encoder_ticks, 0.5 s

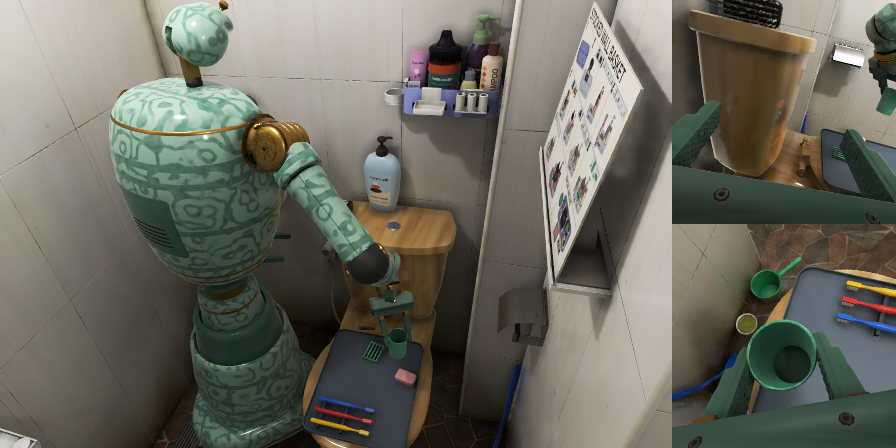R joints -13 53 -28 95 61 -108 18, 134 -495 207, -43 -44 -79, -72 69 1, 50. L joints -12 2 -14 65 140 -71 55, 262 5 236, 46 -89 0, -89 -46 -2, 106. Torso joints 323. Base. Camera -608 -885 1228, 64 49 -60, 56 -83 -7
1901,2647,1735,3126,2745,822,2254,50,1913,2070,1887,2787,3638,1239,2675,106,323,0,0,2048

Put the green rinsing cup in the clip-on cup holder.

2046,2703,1726,3321,3129,438,2563,40,1912,2071,1887,2788,3638,1240,2675,106,323,0,0,2048
